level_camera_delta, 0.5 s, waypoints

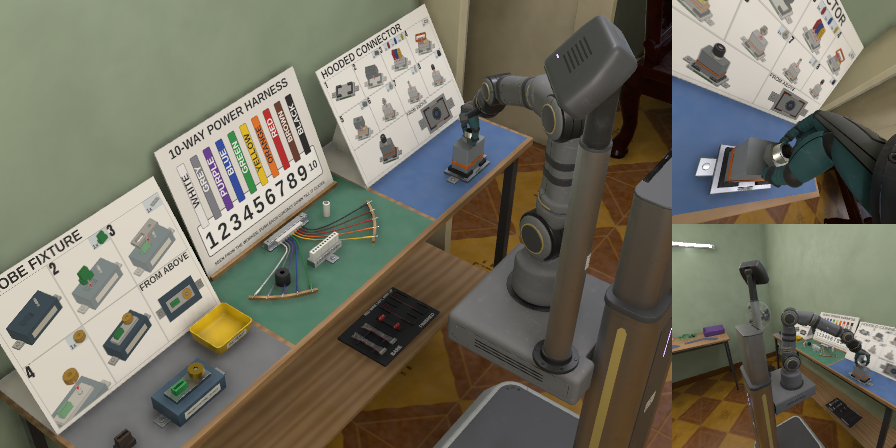R 286 1273 1844, 0 100 1, -28 0 96, 23, tips 13 14 105, 13 64 105, 5 36 62. Base. Camera 1372, -1 64 77, 100 2 0

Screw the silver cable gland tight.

R500498501500399500501t501500500i500499500m500500500 B500500500
